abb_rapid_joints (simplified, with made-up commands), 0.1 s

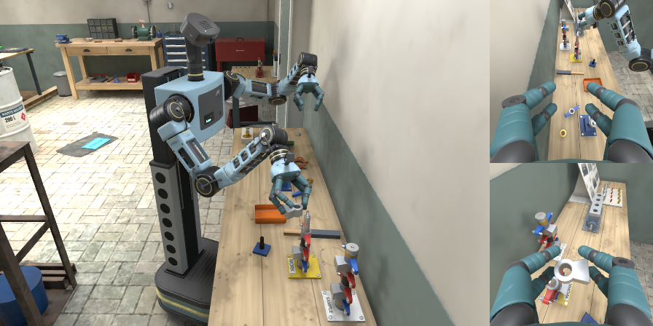R joints 33 6 0 104 -32 -96 123, 588 -391 260, 52 -61 -60, -76 -64 -1, 24, tips 19 -23 129, 19 17 128, -19 32 131, -19 -32 131. L joints 58 47 -27 110 98 -83 73, 488 118 381, 27 -74 -62, -94 -34 0, 43, tips 19 29 131, 19 -30 131, -19 -30 131, -19 30 131. Torso joints 712. Base. Camera 780 -1151 800, -36 81 -46, 91 40 -1
T_ROB_R: MoveAbsJ [33.5,5.9,-0.5,104.2,-31.9,-96.3,123.2], v10, fine, tool0;
T_ROB_R: g_MoveTo 23.8;
T_ROB_R: Set_thumb [18.6,-22.8,129.1];
T_ROB_R: Set_index [18.6,17.3,127.9];
T_ROB_R: Set_middle [-18.6,32.1,130.8];
T_ROB_R: Set_ring [-18.6,-31.8,130.8];
T_ROB_L: MoveAbsJ [58.1,47.5,-26.8,110.4,97.8,-82.8,73.0], v10, fine, tool0;
T_ROB_L: g_MoveTo 42.9;
T_ROB_L: Set_thumb [18.6,29.3,130.7];
T_ROB_L: Set_index [18.6,-29.9,131.2];
T_ROB_L: Set_middle [-18.6,-30.1,131.0];
T_ROB_L: Set_ring [-18.6,29.7,130.8];
Set_torso [711.9];
Set_base [0.0,0.0,0.0];

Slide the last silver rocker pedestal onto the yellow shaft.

T_ROB_R: MoveAbsJ [43.2,0.2,-6.2,88.9,-45.8,-101.9,136.9], v800, fine, tool0;
T_ROB_R: g_MoveTo 23.7;
T_ROB_R: Set_thumb [18.6,-22.5,128.3];
T_ROB_R: Set_index [18.6,17.2,127.9];
T_ROB_R: Set_middle [-18.6,16.6,127.2];
T_ROB_R: Set_ring [-18.6,-16.4,127.4];
T_ROB_L: MoveAbsJ [58.0,47.5,-26.8,110.4,97.9,-82.8,73.0], v10, fine, tool0;
T_ROB_L: g_MoveTo 43.1;
T_ROB_L: Set_thumb [18.6,29.4,130.8];
T_ROB_L: Set_index [18.6,-29.5,131.2];
T_ROB_L: Set_middle [-18.6,-31.1,131.0];
T_ROB_L: Set_ring [-18.6,29.5,130.8];
